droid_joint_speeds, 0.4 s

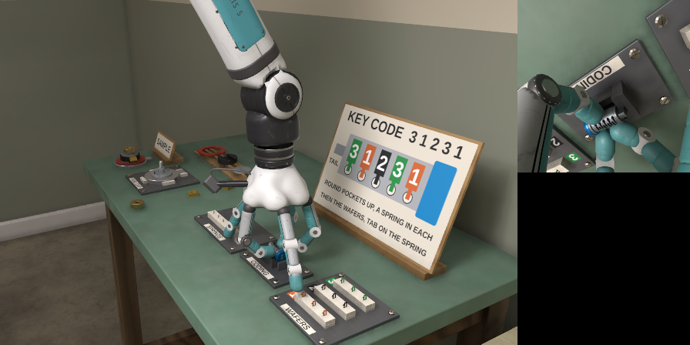R joints 11 61 89 -8 29 4, 617 -124 25, 0 -7 -100, 99 -13 1, 14, tips 0 -14 132, 104 -34 136, 7 12 132, -9 14 133, -104 -34 136. Torso joints 807. Base. Camera 173 -657 426, 57 74 -36, 80 -61 0

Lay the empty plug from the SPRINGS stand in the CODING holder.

[0.00, 0.00, 0.00, 0.00, -0.01, 0.00, 0.93, 0.000, -0.005, 0.004, 0.002, 0.000, -0.002, 0.003, 0.005, 0.004, -0.001, 0.006, 0.004, -0.002, 0.000, -0.002, 0.000, 0.000, 0.000, 0.000]
